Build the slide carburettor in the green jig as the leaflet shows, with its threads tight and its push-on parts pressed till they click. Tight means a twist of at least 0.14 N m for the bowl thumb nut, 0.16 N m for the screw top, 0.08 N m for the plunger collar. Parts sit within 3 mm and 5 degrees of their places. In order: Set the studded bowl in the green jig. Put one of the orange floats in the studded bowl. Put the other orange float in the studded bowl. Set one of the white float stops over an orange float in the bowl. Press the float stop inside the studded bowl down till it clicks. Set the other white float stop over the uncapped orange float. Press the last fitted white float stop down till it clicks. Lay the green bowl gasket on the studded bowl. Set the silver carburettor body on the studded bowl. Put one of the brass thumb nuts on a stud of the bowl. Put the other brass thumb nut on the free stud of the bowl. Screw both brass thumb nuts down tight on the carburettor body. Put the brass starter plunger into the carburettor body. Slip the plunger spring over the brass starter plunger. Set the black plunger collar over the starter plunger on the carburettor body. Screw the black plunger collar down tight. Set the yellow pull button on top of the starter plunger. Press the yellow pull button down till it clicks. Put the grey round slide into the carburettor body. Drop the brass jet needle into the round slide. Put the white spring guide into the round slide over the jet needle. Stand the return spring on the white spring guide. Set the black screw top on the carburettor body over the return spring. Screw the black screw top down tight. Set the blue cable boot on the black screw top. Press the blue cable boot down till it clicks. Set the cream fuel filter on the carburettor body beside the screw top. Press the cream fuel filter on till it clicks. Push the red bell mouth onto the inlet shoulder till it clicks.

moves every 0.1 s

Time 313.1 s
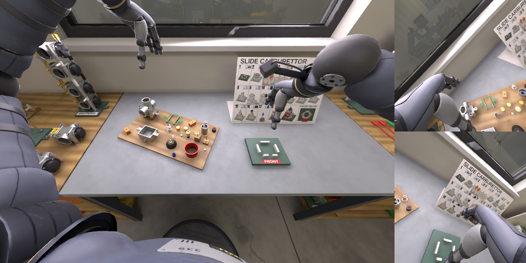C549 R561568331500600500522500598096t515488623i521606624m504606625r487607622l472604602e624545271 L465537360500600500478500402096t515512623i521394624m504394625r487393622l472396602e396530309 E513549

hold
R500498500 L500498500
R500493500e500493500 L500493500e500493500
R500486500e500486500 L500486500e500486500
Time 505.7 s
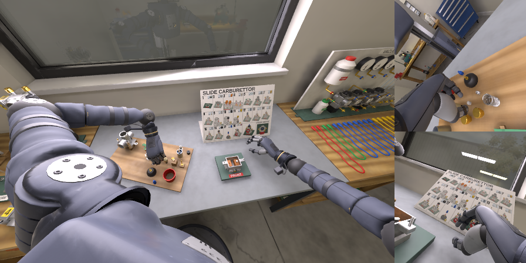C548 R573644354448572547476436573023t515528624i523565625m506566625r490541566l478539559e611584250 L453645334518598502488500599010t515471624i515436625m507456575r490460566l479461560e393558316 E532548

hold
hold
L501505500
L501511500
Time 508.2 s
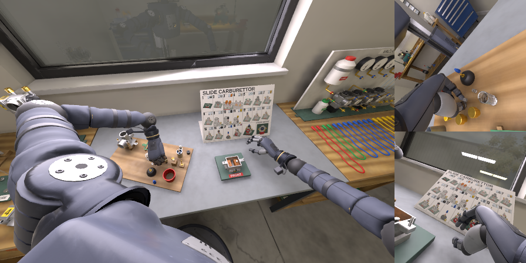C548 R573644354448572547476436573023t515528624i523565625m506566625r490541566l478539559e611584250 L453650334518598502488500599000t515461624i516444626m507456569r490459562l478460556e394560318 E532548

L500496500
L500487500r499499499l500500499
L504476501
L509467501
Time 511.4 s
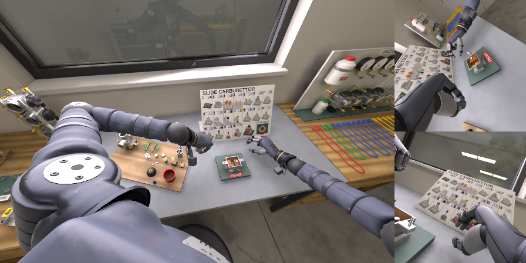C548 R573644354448572547476436573023t515528624i523565625m506566625r490541566l478539559e611585250 L508630336494598516408500461000t515459624i517446625m507456569r490458561l479460555e408569328 E532548

L520499497500480500500e533519516
L520499497500480500500e536519515
L520499497500481500500
L520498497500481501500
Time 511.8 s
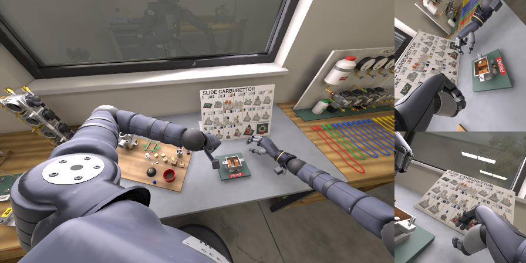C548 R573644354448572547476436573023t515528624i523565625m506566625r490541566l478539559e611584250 L516629335489599514423500436000t515459624i517446625m507456569r490458561l479460555e422577335 E532548

L520498496500481501500
L520499496500481500500
L520499496500481500500
L520499496500481500500
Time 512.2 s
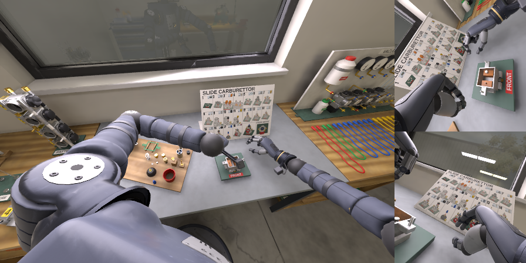C548 R573644354448572547476436573023t515528624i523565625m506566625r490541566l478539559e611584250 L524629333486599510441500419000t515459624i517446625m507456569r490458561l479460555e440585337 E532548

L520498496500481501500
L519498496501481501500
L519499497501481500500e540509496
L518500497500481500500e537504497
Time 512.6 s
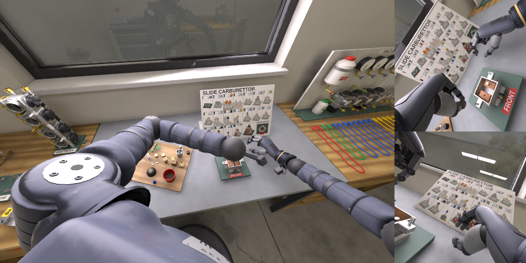C548 R573644354448572547476436573023t515528624i523565625m506566625r490541566l478539559e611584250 L533628331484598505470500405000t515459624i517446625m507456569r490458561l479460555e457590336 E532548

L515500497500481500500e535486505
L511501497500481500500e533468511
L511507499500485500500e528467510
L513518498500491500500e524479504
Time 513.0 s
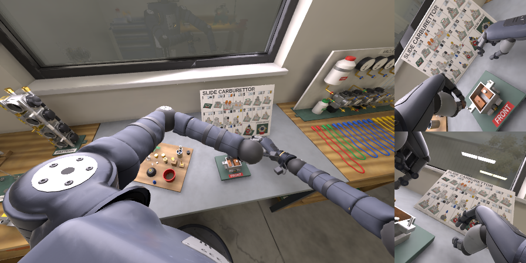C548 R573644354448572547476436573023t515528624i523565625m506566625r490541566l478539559e611584250 L538631330483598501493500400000t515459624i517446625m507456569r490458561l479460555e471581339 E532548

L511523498e519488500
L506520499e512491500
L501513500e505493501
hold
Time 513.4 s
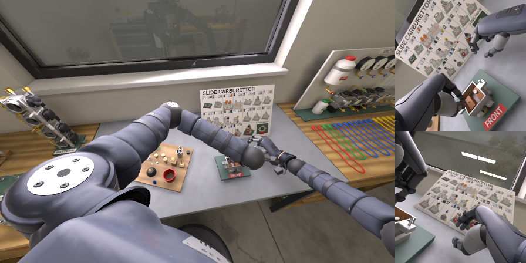C548 R573644354448572547476436573023t515528624i523565625m506566625r490541566l478539559e611585250 L541638330482598501495500400000t515459624i517446625m507456569r490458561l479460555e477577340 E532548

L500501499
hold
hold
L500491500t500499500i500501500e502492502
L498483502t500504500i499497500m500500502r500500502l500500502e500485505
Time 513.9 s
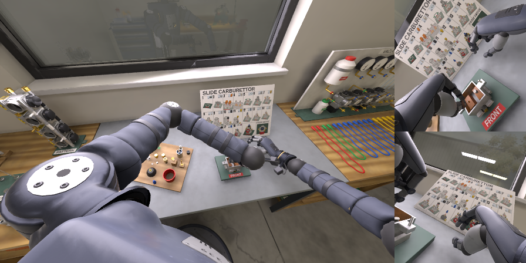C548 R573644354448572547476436573023t515528624i523565625m506566625r490541566l478539559e611585250 L541637330483598501495500400000t515459624i517446625m507456569r490458561l479460555e477576340 E532548

L492478507t500510500i499491500m500501504l500500503e490483508
L483479514500501500500t500511500i499490500
L473487523500503499500m500501503r500500502
L464498530499505498500m499500502r500500502l500500501
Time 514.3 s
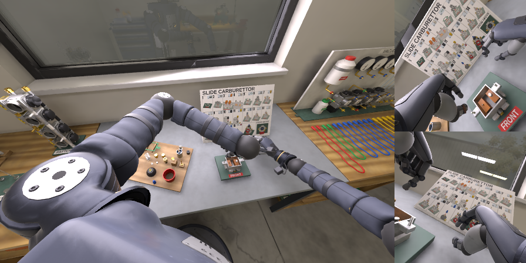C548 R573644354448572547476436573023t515528624i523565625m506566625r490541566l478539559e611584250 L534629336483599502493500400007t515469624i516437625m507457573r490458563l478460558e468569344 E532548

L460504534499505498500l500500501e442489506
L460505535500505497500r500501501e443488501
L460504534500505497500r500501501e442490496
L459505532499505498500l501501501e444490492
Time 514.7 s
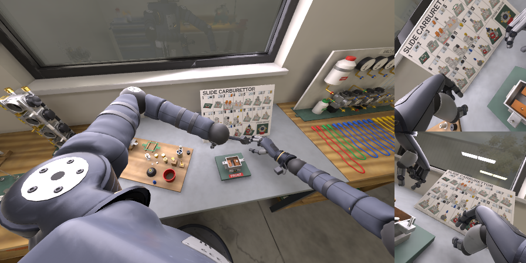C548 R573644354448572547476436573023t515528624i523565625m506566625r490541566l478539559e611584250 L517631350487599502485500401009t515470624i516436625m506457574r490459565l478460559e443565344 E532548

L457505530500505498500r500501501
L455505526500505497500
L451506517499505497500
L449506507499505497500
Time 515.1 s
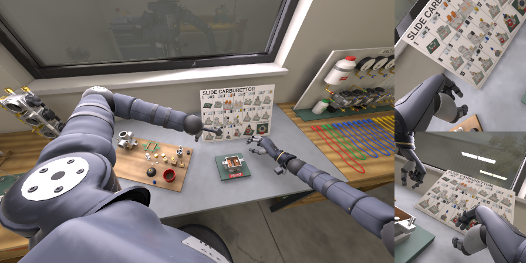C548 R573644354448572547476436573023t515528624i523565625m506566625r490541566l478539559e611585250 L501633360490600502479500402009t515471624i516436625m506457574r490460566l479461560e419561337 E532548

L449505495500506497500
L451505486500506498500
L453505478499505498500
L455505473499505498500
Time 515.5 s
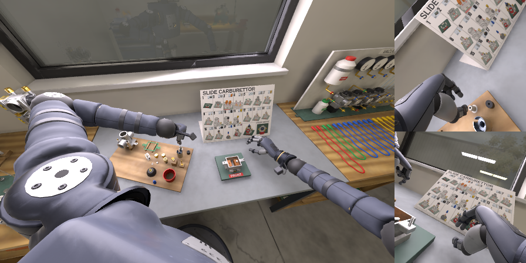C548 R573644354448572547476436573023t515528624i523565625m506566625r490541566l478539559e611585250 L478636356495600502470500405009t515471624i516436625m506457574r490460566l479461560e398557322 E532548

L456505471499505498500
L457505470499504498500
L458505471499504498500e470481452
L460504472499504498500e475481450
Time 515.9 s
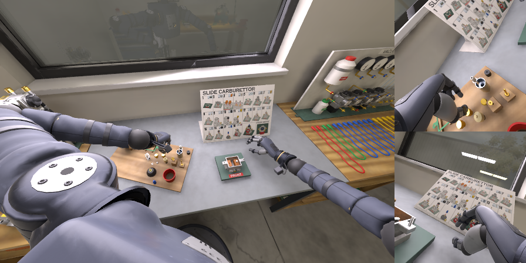C548 R573644354448572547476436573023t515528624i523565625m506566625r490541566l478539559e611585250 L461637345497600501464500407009t515471624i516436625m506457574r490460566l479461560e383549302 E532548

L466505476499504498500
L473507481499503498500
L483510489499502499500
L491512495
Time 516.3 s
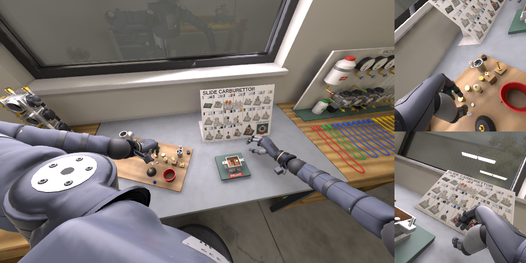C548 R573644354448572547476436573023t515528624i523565625m506566625r490541566l478539559e611584250 L448640335500600500459500409009t515471624i516436625m506457574r490460566l479461560e378544288 E532548

L497508498
hold
L500500500
hold
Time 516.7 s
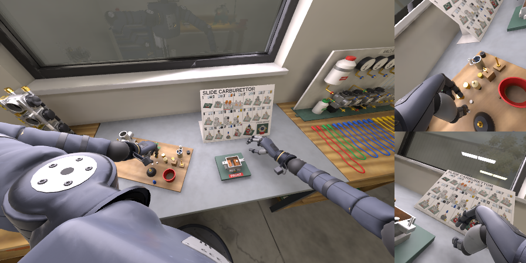C548 R573644354448572547476436573023t515528624i523565625m506566625r490541566l478539559e611584250 L447642334500600499459500409009t515471624i516436625m506457574r490460566l479461560e378544289 E532548

L501501500
L504504498500498500500
L507507497500497500500
L507511497500498500500
